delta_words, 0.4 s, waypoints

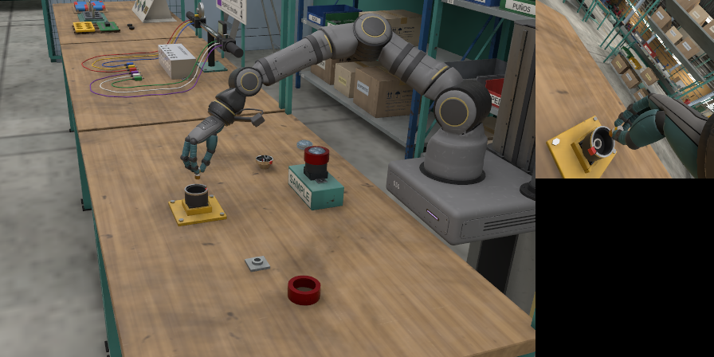R -142 543 1214, -12 99 -8, -79 -15 -59, 4, tips 13 30 104, 20 46 105, 5 47 105. Base. Camera 653, 1 42 91, 100 -2 0

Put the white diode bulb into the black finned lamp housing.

R left 5 down 14 away 9 tipright 1 close 4t501509497i499495498m500496498 B500500500
